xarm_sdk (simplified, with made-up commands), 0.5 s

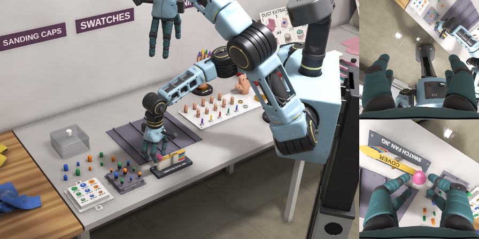R 543 -54 77, 0 0 -100, 22 98 0, 34, tips 19 -25 131, 19 25 131, -19 24 131, -19 -24 131. L 454 142 624, 0 0 -100, 0 -100 0, 112, tips 19 66 131, 19 -66 131, -19 -66 131, -19 66 131. Base. Camera 130 1310 1168, 19 -81 -55, -97 -25 3
right.set_servo_cartesian([543.1, -54.0, 76.8, -180.0, -0.2, 167.4])
right.set_gripper_position(262)
right.move_thumb(19.0, -25.3, 130.9)
right.move_index(18.6, 25.3, 131.1)
right.move_middle(-18.6, 23.8, 130.9)
right.move_ring(-18.6, -23.9, 131.0)
left.set_servo_cartesian([453.5, 141.6, 624.0, -180.0, 0.1, 0.0])
left.set_gripper_position(850)
left.move_thumb(18.6, 66.1, 131.1)
left.move_index(18.6, -66.1, 131.0)
left.move_middle(-18.6, -66.1, 131.0)
left.move_ring(-18.6, 66.1, 131.0)
base.move(0.0, 0.0, 0.0)

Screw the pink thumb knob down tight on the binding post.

right.set_servo_cartesian([534.8, -34.3, 76.5, -180.5, 0.0, 237.5])
right.set_gripper_position(264)
right.move_thumb(19.1, -25.4, 130.9)
right.move_index(18.6, 25.4, 131.2)
right.move_middle(-18.6, 25.3, 130.8)
right.move_ring(-18.6, -24.2, 131.1)
left.set_servo_cartesian([453.6, 141.9, 624.0, -179.9, 0.1, 0.0])
base.move(0.2, 0.1, 0.0)
